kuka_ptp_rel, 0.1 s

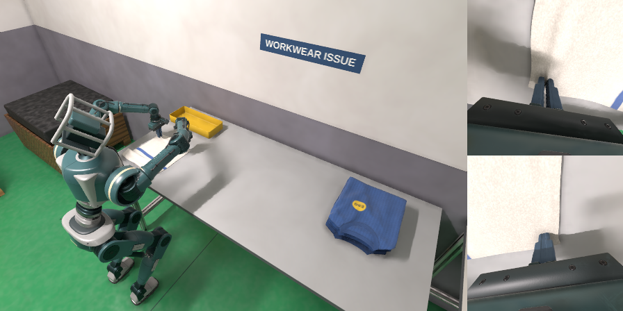R joints 102 7 -117 59 115 -77 -43, 564 -49 816, -2 -1 -100, 100 -1 -2, 0. L joints 105 27 -119 69 111 -74 -54, 576 201 818, 1 0 -100, -100 0 -1, 6. Torso joints 258. Base. Camera -340 -1067 1923, 62 43 -66, 58 -82 0

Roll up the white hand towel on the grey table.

R: PTP_REL {A1 0.01, A2 0.12, A3 0.04, A4 0.17, A5 -0.02, A6 0.12, A7 0.04}
R: GRIP(7.0)
L: GRIP(7.2)
